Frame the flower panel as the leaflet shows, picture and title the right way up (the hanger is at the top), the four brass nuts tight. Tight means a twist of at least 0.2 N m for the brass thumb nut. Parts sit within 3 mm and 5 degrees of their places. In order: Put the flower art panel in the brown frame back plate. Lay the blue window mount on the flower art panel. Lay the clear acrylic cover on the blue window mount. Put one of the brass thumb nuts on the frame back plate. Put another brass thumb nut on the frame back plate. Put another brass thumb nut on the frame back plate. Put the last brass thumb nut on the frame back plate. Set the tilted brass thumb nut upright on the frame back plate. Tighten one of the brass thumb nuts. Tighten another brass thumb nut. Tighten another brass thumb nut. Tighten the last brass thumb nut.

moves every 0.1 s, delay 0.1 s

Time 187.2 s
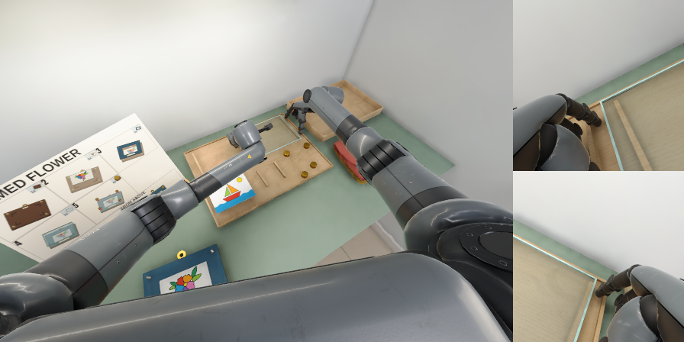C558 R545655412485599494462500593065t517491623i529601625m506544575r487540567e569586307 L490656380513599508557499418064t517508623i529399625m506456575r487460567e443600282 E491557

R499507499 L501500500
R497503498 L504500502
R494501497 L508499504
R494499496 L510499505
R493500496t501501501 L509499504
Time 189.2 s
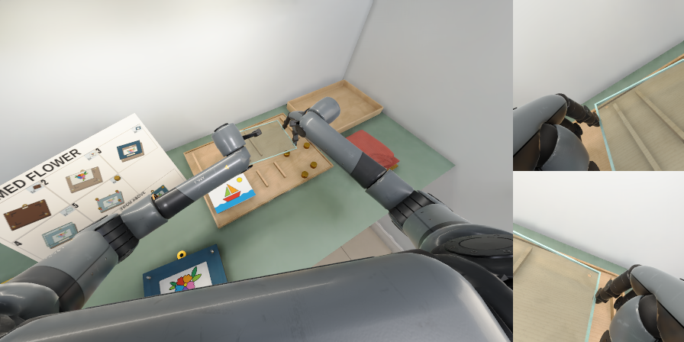C558 R535646385486599497481500598050t509501625i528592627m506544568r487540560e588602282 L479644364513599506546499411064t515508623i529399625m506456575r487460567e421604272 E491557

R482500466500505501500t507497500i500501499m500500497 L493498478500506499500t502492502i500508502m500500497r500500497
R485499474499503501500t507496500i500503499m500501499r500501499 L497498484499504499500
R489499486t508496500i501505499m500500501r500501501 L501499492499503499500t502496501i500503500m500500497r500500497
R492500495t507495500m500500503r500500502 Lt503500501i500499500m500500497r500500497
R493500498500500501500t507495500i501505499m500500504r500500503 Lt504502500m500500497
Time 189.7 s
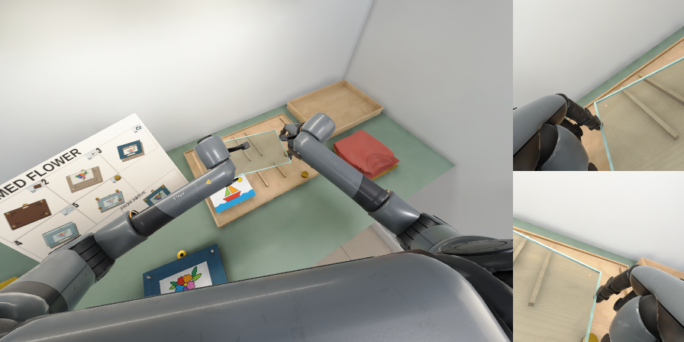C558 R530645371486599498489500599053t510499624i528594627m506544565r487541558e591606273 L473644355514599505539499408057t513503624i528404627m506456572r487460564e412606264 E491557

Rt506495500m500500504r500499503 L507498500i500498499
Rm500500503r500499503 Lt504502500i500498499m500500501r500500501
R492499493500500502500m500500503r500499503 L505498496501502499500
R486499478500503502500t506496500i500504499 L499498486501505499500m500500502r500500502
R481499464500506501500m500500502r500500502 L493498476500507499500
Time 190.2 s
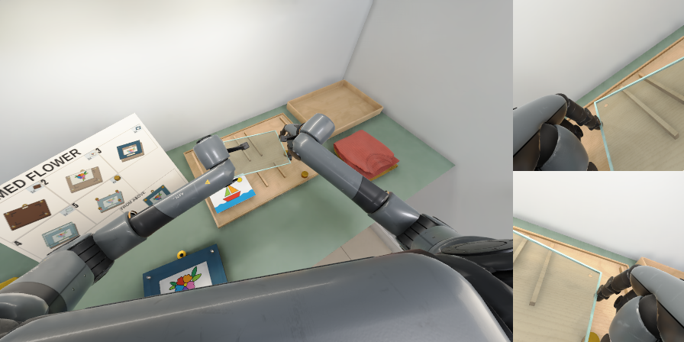C558 R529646370486599498490500599056t510497624i528596626m506544570r487541562e591606272 L473644354514599504539499408059t512505624i528404626m506456570r487459562e412606263 E491557

R479498457500507501500t507496500 L491497472500508498500m500500501e476496477
R478498457500507501500 L490498471500509498500e476493476
R479499458500507501500m500500501 L491499472500509499500e477493475
R479500459500506501500r500500501 L492499472500509499500e479492475
R479499459499506501500 L492499472500509499500e479490474
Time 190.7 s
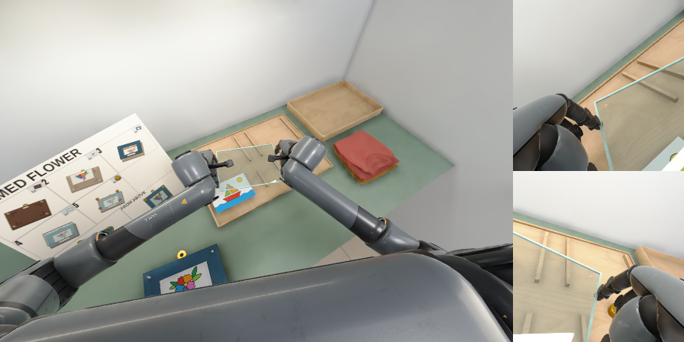C558 R522646349485599501502500600058t509495623i528597626m506544573r487540565e589612258 L464644341514599503528499404058t512505624i528403626m506456572r487459564e399603250 E491557

R479498458499507501500 L492498471500509498500e480487474
R478499458500507501500 L492499471499509498500r500500501
R478499459500507502500 L492499471499509499500t505502500
R479499459500507502500 L492499471500509499500m500500501
R479499461500507501500 L493499472500509498500
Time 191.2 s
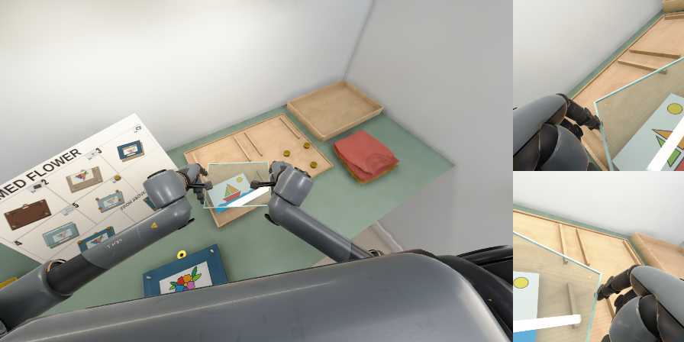C558 R513646328485599502515500599059t509495623i528597626m506544573r487540566e584616244 L455644326514599501515499401058t512505624i528403626m506456572r487459564e388596236 E491557

R481499467500506501500e489504485 L496498475500508498500
R485499476499504501500 L499499481499506498500
R490499488 L504499489
hold
R494499500 Lr500500501
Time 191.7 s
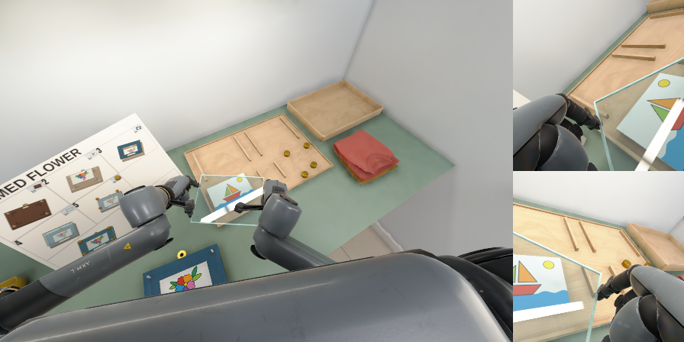C558 R507646313486599503523500597059t508495623i528597626m506544573r487540566e581617236 L449644317515599500507499400058t512505624i528403626m506456572r487459564e381587226 E491557

L508499498t505503500m500500501
Li500497499 B499500502
Lt505502500 B494500510
Lt505501500i500499499 B485500525
Lm500500499r500500499 B475499543
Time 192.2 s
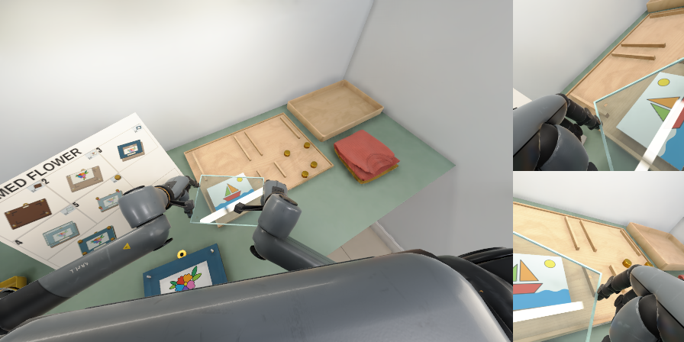C558 R507646312486599503523501597059t509495623i528597626m506544573r487540566e581617235 L449644316515599499507498400059t512505624i528403626m506456573r487459565e381587225 E491557

R493497497 L507498494501502499500 B468498559
Li500498499 B462497569
B458497574
L509499497t505503500 B456496576
B457496574
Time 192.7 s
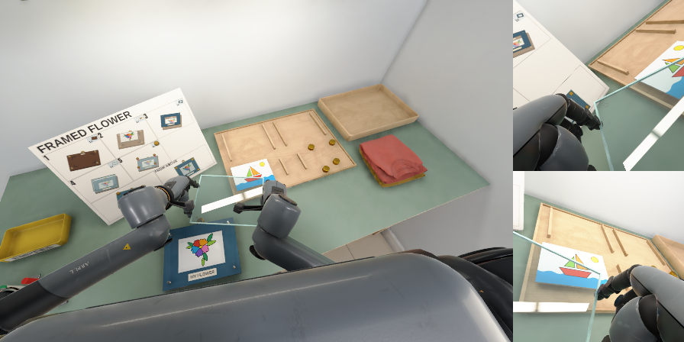C558 R507646312486599503523501597059t509495623i528597626m506544573r487540566e581617236 L449644316514599500507499400058t512504624i528403626m506456572r487459564e382587225 E491557

B459496568
Lm500500501r500500501 B464497558
B471498547
B479498532
B489499516
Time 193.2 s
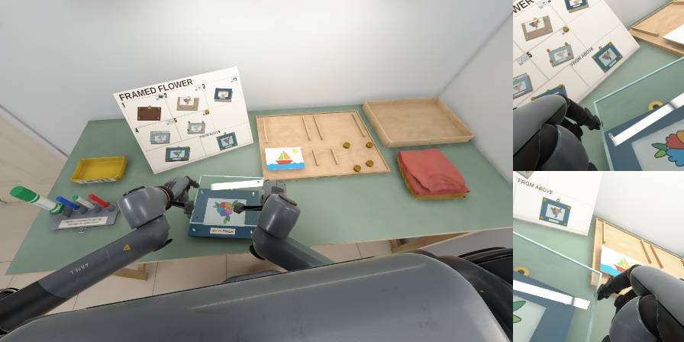C557 R507646313486599503523500597059t508495623i528597626m506544573r487540566e581617237 L449644317514599500507499400059t512505624i528403626m506456573r487459565e381587226 E491557

R495499502 L510499500
hold
L509500500t505502500
hold
hold
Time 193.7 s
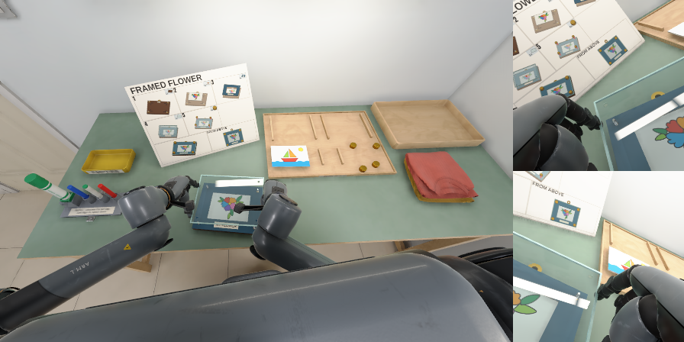C558 R507646312486599503523501597059t509495623i528597626m506544573r487540566e581617235 L449644316514599500507499400059t512505624i528403626m506456573r487459565e381587225 E491557

hold
hold
R493507499500501501500 L507506498499503498500 B500500500
R491514496500502502500 L505513497499504498500
R490515495500503502500 L505516496499505499500
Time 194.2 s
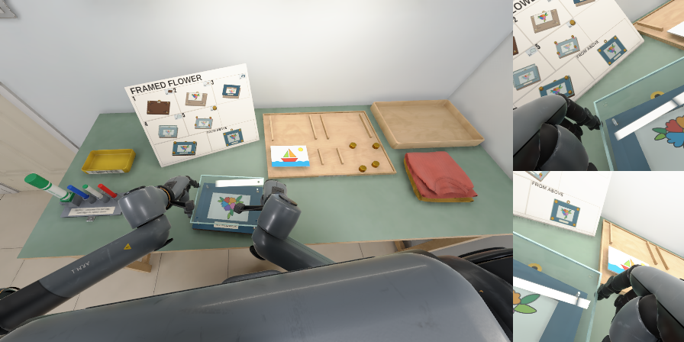C558 R507647312486599503524501597059t508495623i528597626m506544573r487540566e580617235 L449645316514599499506499400059t512505624i528403626m506456573r487459565e381587225 E491557

R491513496 L505514497
R492510498499501501500 L507511498
R494508500 L508508498
R494505501 L508505497i500497499
R494503501 L508504497
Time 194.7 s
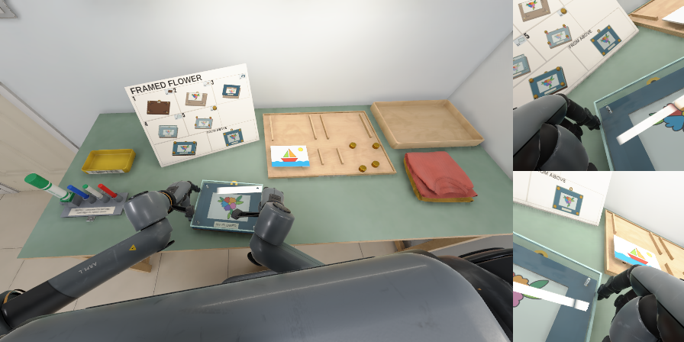C558 R506654310486599502527502596059t508495623i528597626m506544573r487540566e579617233 L448652316514599498503498400059t512505624i528403626m506456573r487459565e382589225 E491557

R494501500 L508502498500502498500
hold
hold
hold
R496502501 L507501498
R497504501 L506503498
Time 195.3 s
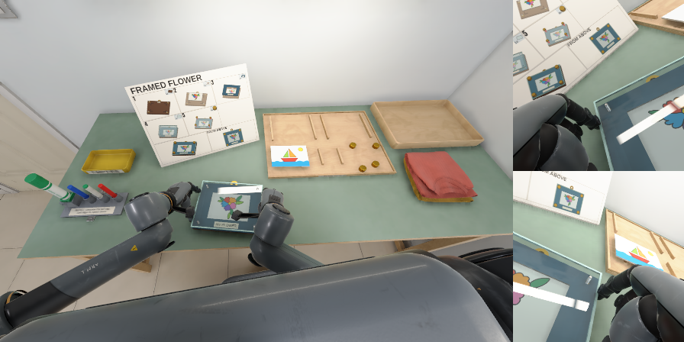C558 R506655310486599502527502596060t508495623i528598626m506544573r487540566e580617233 L448653316514599498503498400059t512505624i528403626m506456573r487459565e383589225 E491557

R499505500 L505503498499502499500
R500506500 L504503498
L504502499499502499500
hold
hold
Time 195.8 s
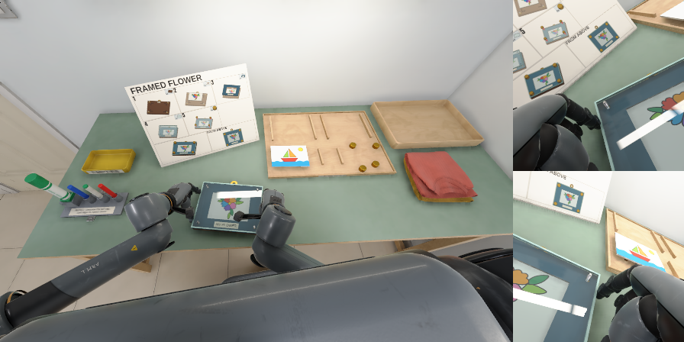C558 R506657310485599502526502597062t510493623i528599625m506544573r487540566e581617232 L448655316515599497502497400059t514505624i528403626m506456573r487459565e382589225 E491557

hold
R500500500t506499501i500501500m500500501 L501500499t503503500
R503499500t506497500i500503499r500500501 L499500499t503505499i501495498m500500501r500500501
R504496499t506495499i501505499m500500501 L497496499t503506498i501492498
R504492499t504495499m500500501 L496491499t502506498m500500501r500500501
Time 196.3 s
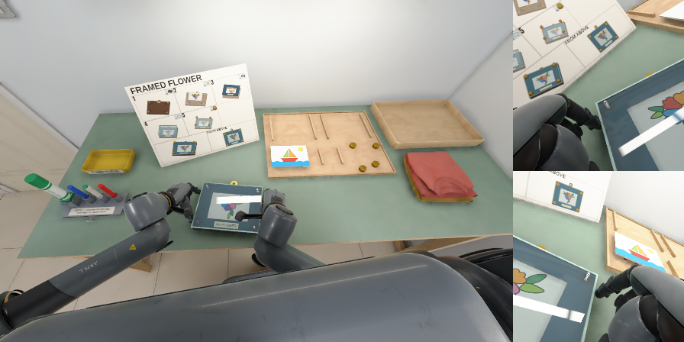C558 R507656310485599502526502597064t514492623i529601625m506544574r487540566e581616232 L447655316515599497501497400062t516508623i528403626m506456574r487459566e382589224 E491557

R504483499500501500500t503495499i500503499e502499502 L497483499t501505499i501493498m500500501
R503477499t502496499e500500504 L498477500t501504499
R502478500t501498500 L498478501t500501500
R501484501 L499484501
R500492501t500501500 L500491500
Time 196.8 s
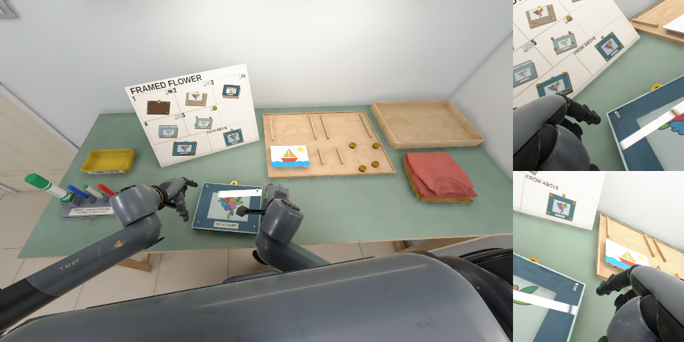C558 R509648310484599502527502596071t517486622i529605624m506544575r487540566e582616233 L445646316515599497501497400072t517514622i529395624m506456575r487459566e379583225 E491557

R500498500 L500497500
hold
hold
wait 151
R520497508500494499500t499507502i499495501 L497496500500503499500
R539494515501488499500t499514502i499488501 L495491501500505498500
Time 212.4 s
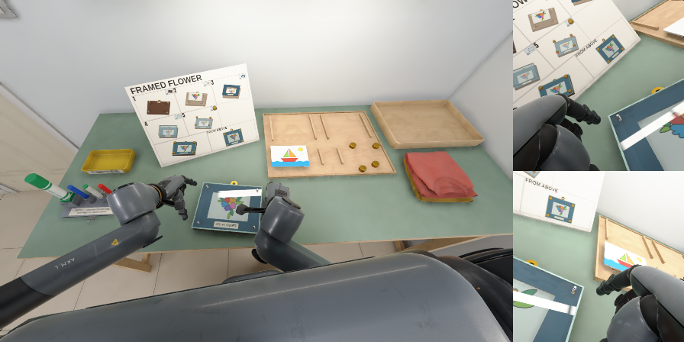C558 R509646310485599502527502596070t518487622i529605624m506544575r487540566e581616233 L446644316515599497501497400071t517513622i529395624m506456575r487459566e378582225 E491557

R547494518501485499500t499518502i498485501e549471500 L495489502500506498500
R547496518501485498500i499487500e548466502 L495490501500506498500
R545497519501485498500t500510500i499488500 L494490501500506497500
R544499518501485498500t500511500i499488500 L493489502500507497500
R545500518501485498500t500512500i499488500 L493490502499507498500
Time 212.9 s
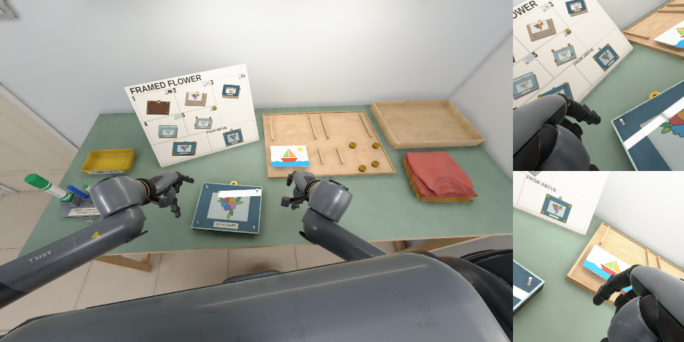C558 R532644319487599499501501600042t517506624i527586625m506544575r487540566e604601233 L442639317519598495490497401071t517513622i529395624m506456575r487459566e374572225 E491557

R546500518502486498500t500510500i499490500e533453503 L494490501500506498500
R547501518502486498500t500507500i499495500e530450506 L494490501500506497500
R546501518501485498500t501498499i500496499e525449510 L494490501500506497500
R545501518500485499500t501510498i499485497m500500498r500500498e520447516 L493489502500506498500
R545501518500486499500t500500499i500499500m500499500r500500501e516443521 L493490502499506498500
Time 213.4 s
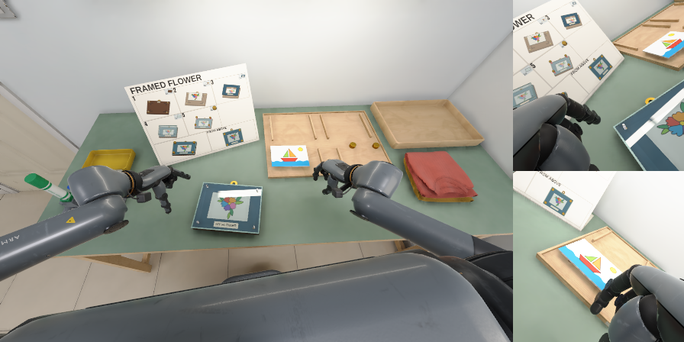C558 R558644329491600499473499596022t517519624i526572625m506544575r487540566e622575236 L439633317523597492477497403071t517513622i529395624m506456575r487459566e371560227 E491557

R545501518501486499500t500511499i499493499m500500499r500500499e510438531 L494490501499506498500
R542501517501486499500t500498501i501507502m500500501r500500501 L494490501500506498500
R533501513500489499500t500498501 L495492501500504498500
R525500510500492499500 L496495501500503498500
R523499508501494498500 L497496501500503499500
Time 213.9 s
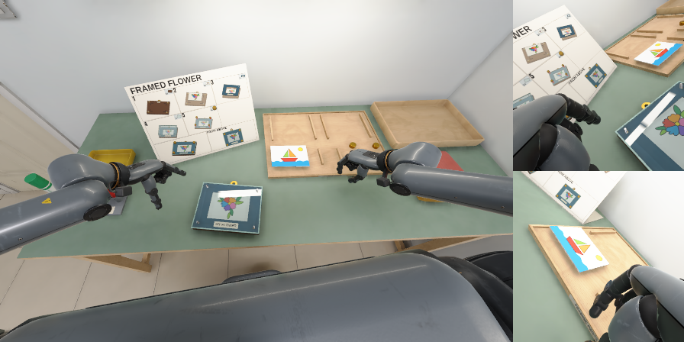C558 R581644338493600498450499586017t517523623i526569625m506544574r487540566e625542253 L436628318525596489467498406071t517513622i529395624m506456575r487459566e371549228 E491557

R521499507501495498500 L497496500500502499500
R523501508500493499500 L497495500500503499500
R532500513500489499500e505527494 L496492501500504498500
R541499517500486499500e505539491 L495491502499505498500
R547500518501485499500e502544498 L494490502499506498500
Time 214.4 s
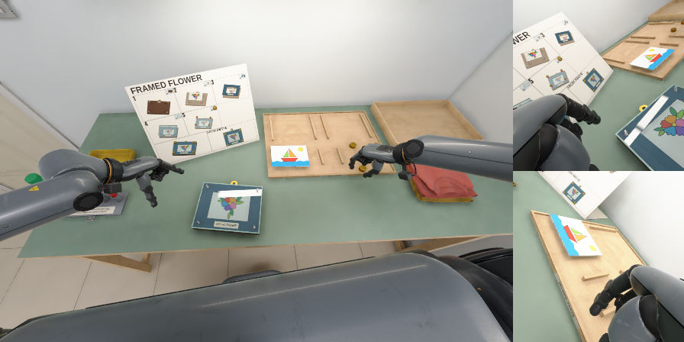C558 R596643344497600499438499579020t517521624i526571625m506544575r487540567e625542257 L435625318527595487461499408071t517513622i529395624m506456575r487459566e371545229 E491557

R546501519501485499500 L494490502500506498500
R544502518501486498500 L494491501500506498500
R539502515501487498500 L495492501500506498500e501493504
R528503511500491498500 L496493501500504498500e501495504
R518502507500495498500 L497495501499502499500
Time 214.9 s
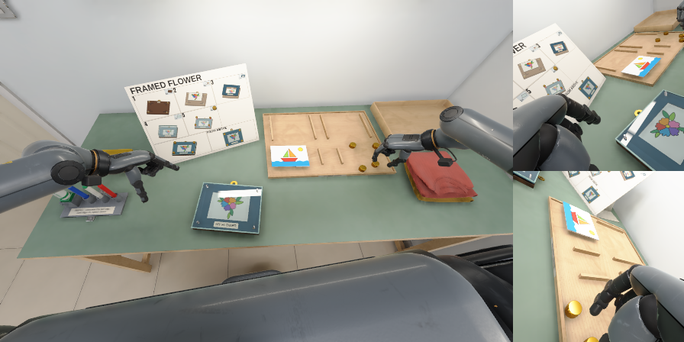C558 R619644353498600500420499560020t517521624i526571625m506544575r487540567e623563261 L432620318529594484451500413071t517513622i529395624m506456575r487459566e371541230 E491557

R509500503500497499500
hold
hold
hold
R500499500 L500499500
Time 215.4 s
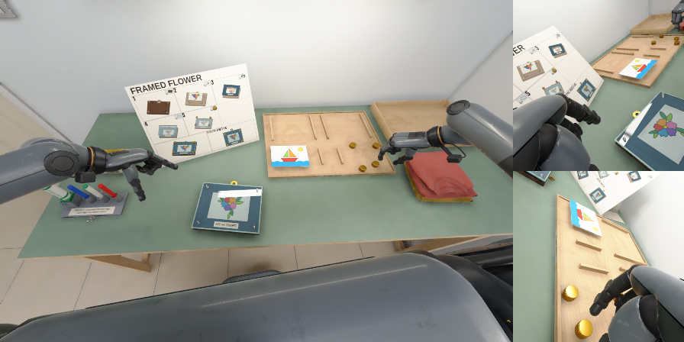C558 R624645354500600500417500555020t517521624i526571625m506544575r487540567e621567265 L431619319529594482449500414071t517513622i529395624m506456575r487459566e371541230 E491557

R500494500e500492500 L500493500e500493500
R500485500e500484500 L500485500e500485500
R500478500e501478499 L500478500e500479499
R500476499e501479498 L500477499e501478498
R500479500e501481499 L500479499e500480499
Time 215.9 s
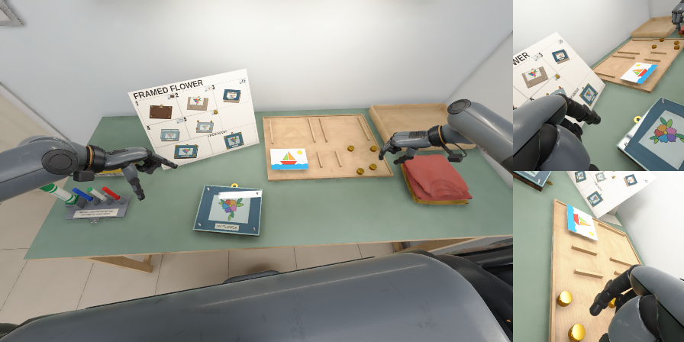C558 R624643354500600500417500555020t517521624i526571625m506544575r487540567e622567265 L431618319529594483449500414071t517513622i529395624m506456575r487459566e371541230 E491557

R500483500e500483500 L500483500e500483500
R500486500e499484500 L500486500e500485500
R500490500e498487501 L500490500e499488501
hold
hold
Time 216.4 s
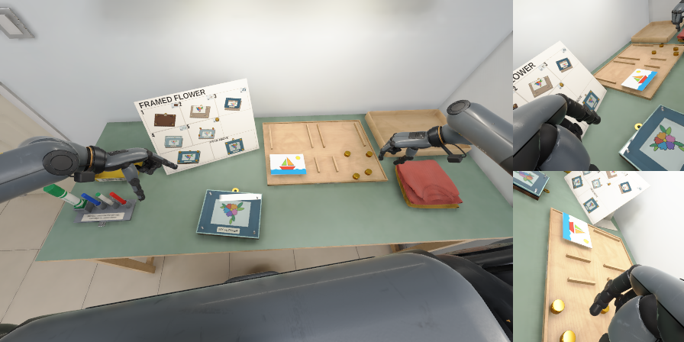C558 R624645354500600500417500555020t517521624i526571625m506544575r487540567e621567265 L431619319529594482449500414071t517513622i529395624m506456575r487459566e371541230 E491557

hold
hold
hold
R497520503 L497520500501500500500
R494539505 L495540500
R493537506 L496539500
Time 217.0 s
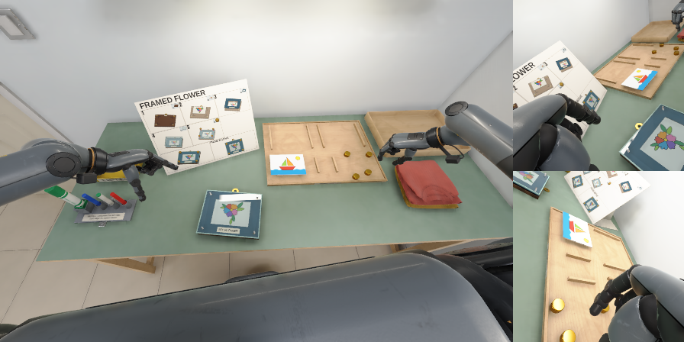C557 R624648355500600500417500555020t517521624i526571625m506544575r487540567e620569267 L430622319529594483449500414071t517513622i529395624m506456575r487459566e371543231 E491557

R496524505 L496525500
R498512501 L498512499
hold
hold
hold
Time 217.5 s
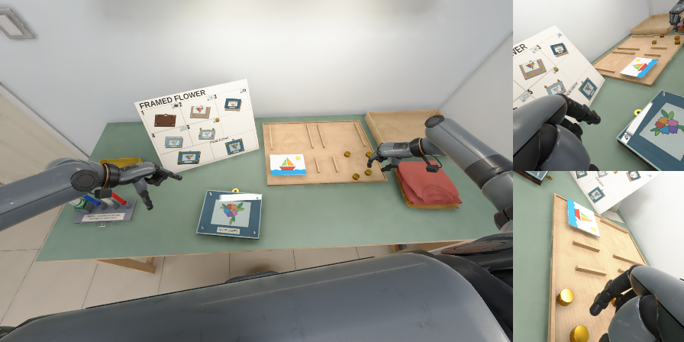C558 R622660356500600500417500555020t517521624i526571625m506544575r487540567e616577270 L429635319530594483449501414071t517513622i529395624m506456575r487459566e371551232 E491557

R499511504501499500500
R497521508
R496523507
R498520505
R499515502
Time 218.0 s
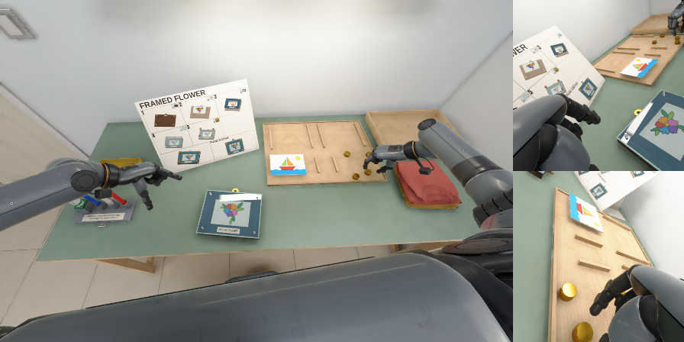C558 R621667358499600500416499554020t517521624i526571625m506544575r487540567e612581275 L429635318529594483449500414071t517513622i529395624m506456575r487459566e371551231 E491557

R500509500
R501504500
hold
hold
Rt500504500i500495500
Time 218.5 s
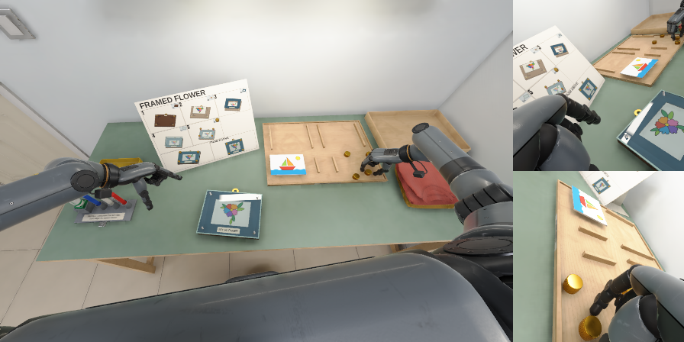C558 R621672359500600500416500554020t517521624i526571625m506544575r487540567e609584278 L429635319529594483449501414071t517513622i529395624m506456575r487459566e371551232 E491557

R500500500t500510500i499490500
Rt500511500i500493500
R499497500t500505500i500493500
R493486499i499494498
R485475497t501506498i499489497m500500498r500500499e521483477
